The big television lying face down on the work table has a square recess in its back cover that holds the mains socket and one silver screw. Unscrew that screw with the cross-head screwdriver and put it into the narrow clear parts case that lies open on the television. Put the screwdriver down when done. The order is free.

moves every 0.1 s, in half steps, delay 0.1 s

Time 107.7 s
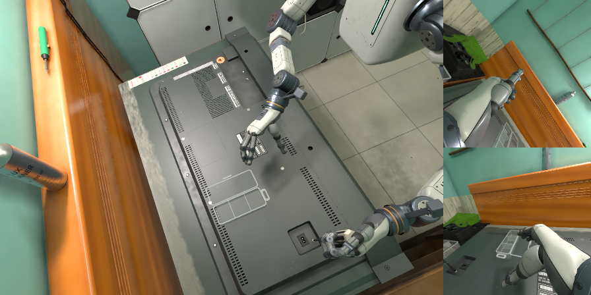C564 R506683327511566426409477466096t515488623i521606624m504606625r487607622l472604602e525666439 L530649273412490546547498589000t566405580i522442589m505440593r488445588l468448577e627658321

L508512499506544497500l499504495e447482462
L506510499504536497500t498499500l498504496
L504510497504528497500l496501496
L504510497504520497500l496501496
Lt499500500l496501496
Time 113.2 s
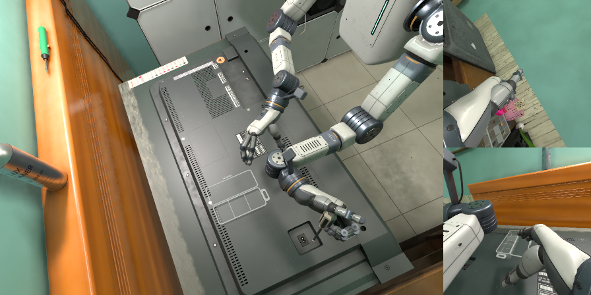C564 R506683327511566426409477466096t515488623i521606624m504606625r487607622l472604602e525666439 L535651262496490401400496504000t565405579i522442588m505440593r488445588l470448577e569667339

Lt498499501l500500499
Ll500501499
hold
Lt497498500
L500506500498500500500l500501499
L500506500498508500500
L498506500498518498500
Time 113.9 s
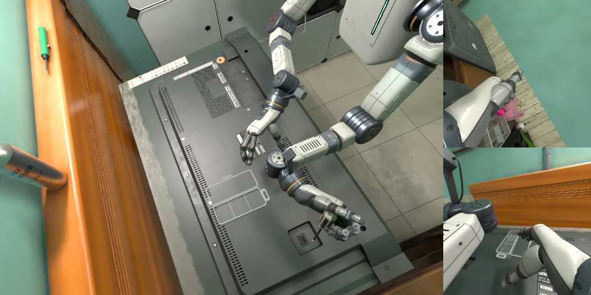C564 R506683327511566426409477466096t515488623i521606624m504606625r487607622l472604602e525666439 L535651262495490401400495505000t565405580i522441588m505440593r488445588l471448576e570668339

L498508502498528498500t497498499l500501499
L496508503498536500500t496498499
L496508503500544500500l500502498
L496508503500548500500
L497508505500554500500e602518489
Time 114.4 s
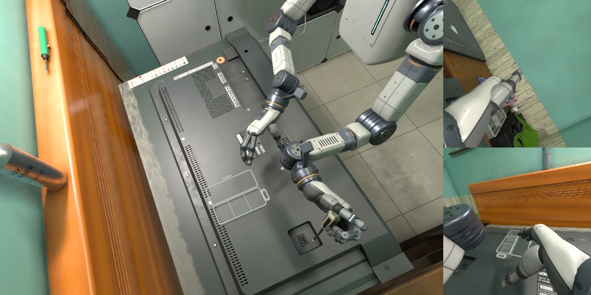C564 R506683327511566426409477466096t515488623i521606624m504606625r487607622l472604602e525666439 L533651262463490407407496537000t563404579i522441588m505440593r488445588l471448576e587676340

L497508505500560502500
L497508505500566502500
L497508507500568500500t499499500
L499508508502570500500
L499506508502572500500t500499500l499500498
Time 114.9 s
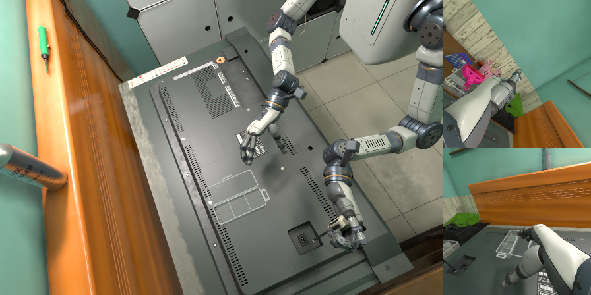C564 R506683327511566426409477466096t515488623i521606624m504606625r487607622l472604602e525666439 L530651265418490444444497583000t563404579i522441588m505440593r488445588l471449576e619672333

L501506508502574500500
L501506508504574501500t499500500
L503508506506572499500t499500501l500502496
L505510505506568497500t498499501
L507510503506566497500l501502496
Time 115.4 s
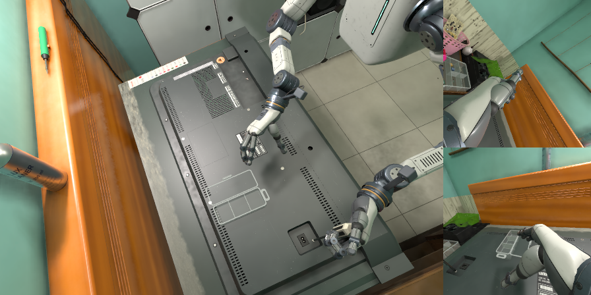C564 R505683327511566426409477466096t515488623i521606624m504606625r487607622l472604602e525666439 L529649270401489508508498600000t566405580i522441588m505440593r488445588l469449577e634659326

L509510503506562499500t499499500l501502497
L508510501506558499500t496498500l501502496e456498471
L508510501506554499500t495497499l501502496e446496467
L506510501506548497500l500502496e445486463
L506508499504542497500t498499499l498503496
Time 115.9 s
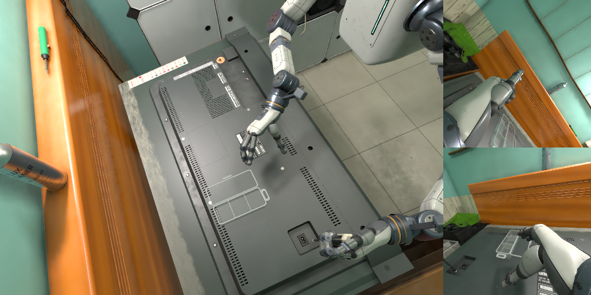C564 R506683327511566426409477466096t515488623i521606624m504606625r487607622l472604602e525666439 L531649273417489554555497584000t565405580i522441588m505440593r488445588l471448577e626658320

L506508497501532496500t497499499l498503495
L506508497501524496500
L504506497501514496500l497502495
Lt498499500l497501495
L501508496t497499500l497501496
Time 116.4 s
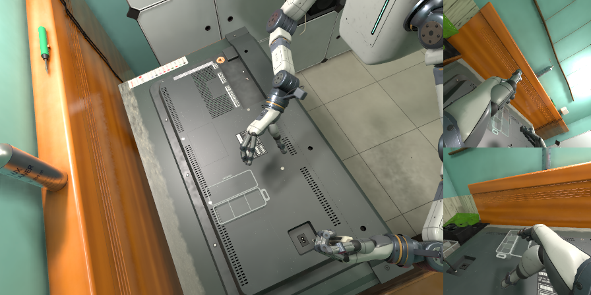C564 R505683327511566426409477466096t515488623i521606624m504606625r487607622l472604602e525666439 L532649275434488575575497566000t563404579i522441588m505440593r488445588l471450575e615653313

Ll497501496
Lt501500500i500506490m500507489r500505489l498500498
Lt503501501l499500499
Li500506489m500506488r500505489l499500499
L499508496501500496500i500505489m500506487r500505488l501500499
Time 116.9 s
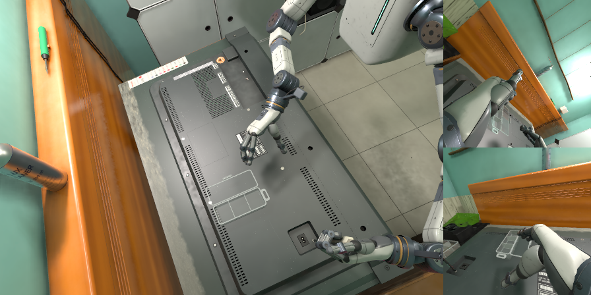C564 R506683327511566426409477466096t515488623i521606624m504606625r487607622l472604602e525666439 L533649275435489575576498566000t566405580i522447577m505447581r488450577l470449576e615653313

Lt499499500i500503495m500503494r500502496
Li501500500m500499500r500500499
Li500500499m500500499r500500499l500501499
Li500500499m500500499
Li500500498m500500498l500501498
Lm500500498l500501498
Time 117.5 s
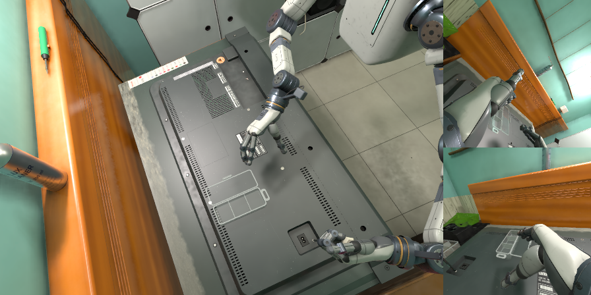C564 R506683327511566426409477466096t515488623i521606624m504606625r487607622l472604602e525666439 L533649275435489575576497565000t567406580i523449573m505450575r488451576l471449576e615653312

hold
Li500501497m500501497
Lr500501497
hold
Lm500501497
L498510498502496498500
L495510497502486498500
L495512497499470496500e536532532
L495512495499454496500e550544552
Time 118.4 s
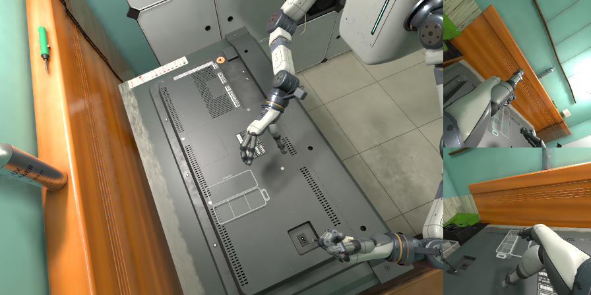C564 R506683327511566426409477466096t515488623i521606624m504606625r487607622l472604602e525666439 L532649274427489568569497573000t567406580i523450573m505450574r488451575l471449575e619656316

L495512493500442498500e559536557
L494514491500438500500e558524551
L496514489500436500500m500500497e550512540
L498512488500436500500i500500497e542492521
L500510490500438502500m500500496r500501497l500501499e531478501
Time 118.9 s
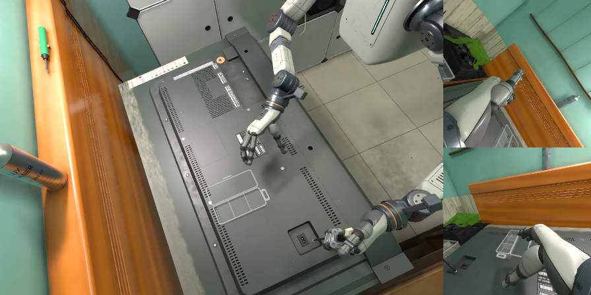C564 R506683327511566426409477466096t515488623i521606624m504606625r487607622l472604602e525666439 L529649272404490526527496596000t567406580i523451573m505451574r488452575l471450575e631660326

L502510489498438502500e511484492
L502510487498434502500i500500497e479522508
L504512485498422500500l500501498e432580542
L504512485498410500500m500500496e387606560
L502512486500404500500r500500497e352592562
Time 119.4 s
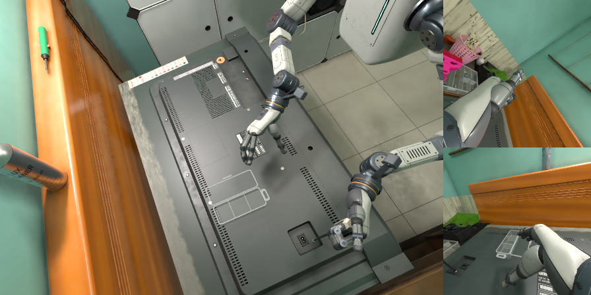C564 R506683327511566426409477466096t515488623i521606624m504606625r487607622l472604602e525666439 L530650267410489457457497590000t567406580i522451573m505452574r488453574l471451575e623668331

L502512487500404500500
L503512491498408502500r500500497
L503510493498416502500m500500496
L503510495498422500500r500500497l500501499
L503510495498432500500
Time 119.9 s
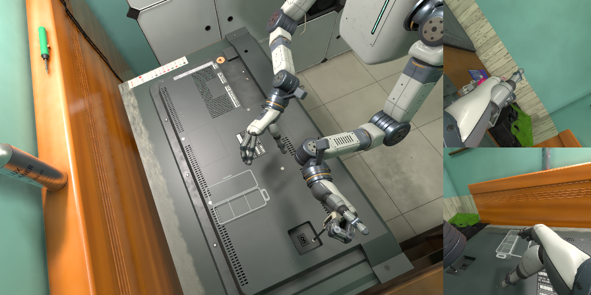C564 R506683327511566426409477466096t515488623i521606624m504606625r487607622l472604602e525666439 L533650262467490406406496534000t567406580i522451573m505453573r488454574l471452574e583674340

L504510499498446500500
L506508499498458500500i500500496r500500497l500501499
L504508499498476500500
hold
Ll500501498
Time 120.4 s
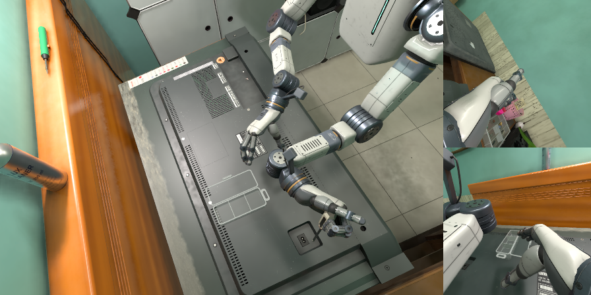C564 R506683327511566426409477466096t515488623i521606624m504606625r487607622l472604602e525666439 L535651261495490401400496505000t567406580i522452573m505453573r488454573l471453574e569667340

L500510502498496500500r500500497
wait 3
Li500499501m500498502r500499501l500499500
Li500496507m500495511r500496507l500498501
Li500491513m500490516r500493510l500498501
Li500492511r500494510l500498501
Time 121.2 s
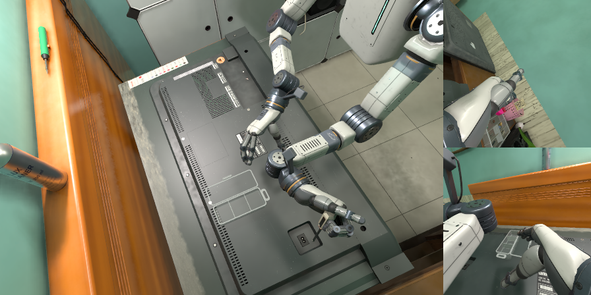C564 R506683327511566426409477466096t515488623i521606624m504606625r487607622l472604602e525666439 L535651262496490401400496505000t567406580i522448580m505448584r488451580l471451575e569667340

Lt496498500i500494508m500494508r500494508l499497501
Li500497504m500496505r500497504l500497501
L502508500t495498500i500498502r500497502
hold
Ll500499499
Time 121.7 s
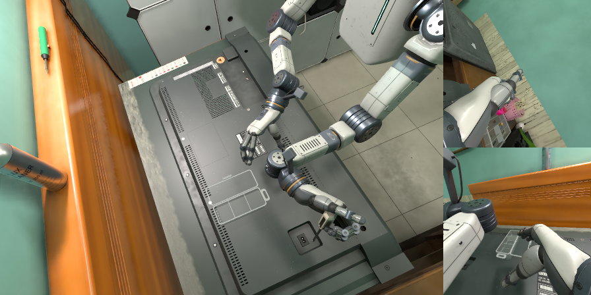C564 R506683327511566426409477466096t515488623i521606624m504606625r487607622l472604602e525666439 L535651262496491401400495504000t564405580i522441589m505440593r488444588l471448577e568667340

hold
Lt498498500
Ll499500499
L500508500l500501499
L500510500498508498500l500501499e517510495
L498510500498518498500t498499499l500501499
L498510500498528500500
